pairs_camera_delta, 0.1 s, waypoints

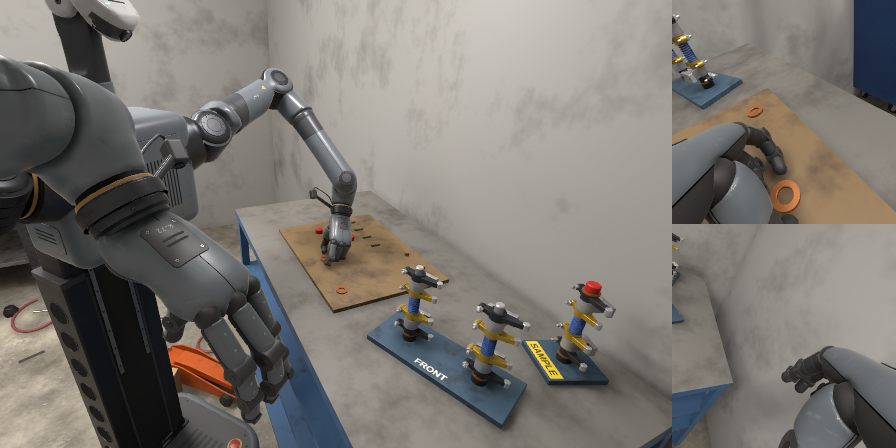R -104 116 335, -3 90 44, 90 22 -38, 96, tips 17 -13 122, 29 106 123, 6 107 125, -18 107 121. L -30 104 1088, -35 85 39, -27 -50 82, 24, tips 17 -19 107, 26 -74 109, 6 -44 75, -13 -40 67. Base. Camera 586, 3 -90 -44

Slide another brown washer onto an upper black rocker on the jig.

R: position x=+0 y=+0 z=+0 | L: position x=+0 y=+0 z=+0 grip=-1 thumb thumb_x=+0 thumb_y=-1 thumb_z=+0 index index_x=+0 index_y=+1 index_z=+0 middle middle_x=+0 middle_y=+0 middle_z=+0 ring ring_x=+0 ring_y=+0 ring_z=+0 | base forward=+0 left=+0 turn_left=+0.0
